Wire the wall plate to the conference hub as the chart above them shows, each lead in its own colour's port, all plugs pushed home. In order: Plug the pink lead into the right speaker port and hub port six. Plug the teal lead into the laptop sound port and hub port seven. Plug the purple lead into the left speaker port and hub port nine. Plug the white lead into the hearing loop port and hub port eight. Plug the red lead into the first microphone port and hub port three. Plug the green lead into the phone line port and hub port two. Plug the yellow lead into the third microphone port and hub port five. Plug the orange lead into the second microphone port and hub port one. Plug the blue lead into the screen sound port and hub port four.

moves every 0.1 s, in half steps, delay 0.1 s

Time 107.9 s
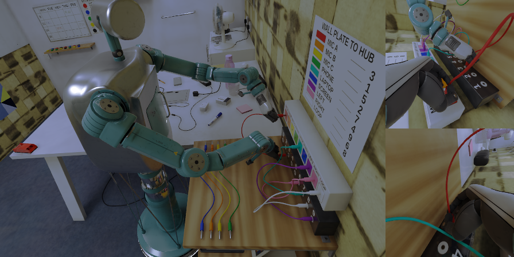C537 R567687428563577486507512599000t518537604i520552606m506544571e477629378 L569651453564576503509488599000t518463605i519448606m507456567e493617524

R515498497m500500497 L518498501t502485492i503514491m500500497
R517496494m500500497 L519500503m500499498
R518496496 L520498502
R518498501m500500497 L519498499
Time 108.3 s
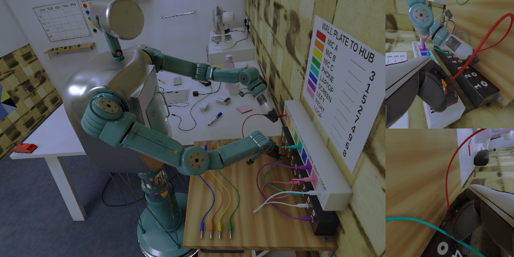C537 R568687428563577486506512599000t519538604i519552606m506544567e478628379 L569651453564576503510488599000t518462604i519448606m507456564e493617523

R518498496 L520500502
R517498494 L520500504
R521498496m500501498 L522500501
R522498498 L524500497
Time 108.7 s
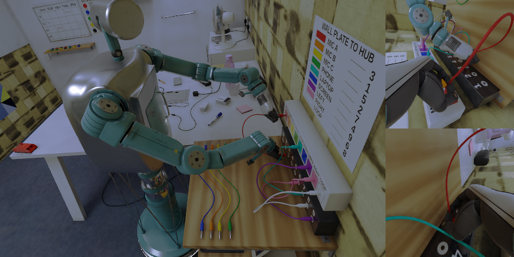C537 R568687428563577486506512599000t519538604i519552606m507544564e478628380 L570651453565576503510488599000t518462604i520448605m507455563e493617523

R524496497 L525500500
R522498494 L528498504
R521498496 L530498503
R522498498 L530498499
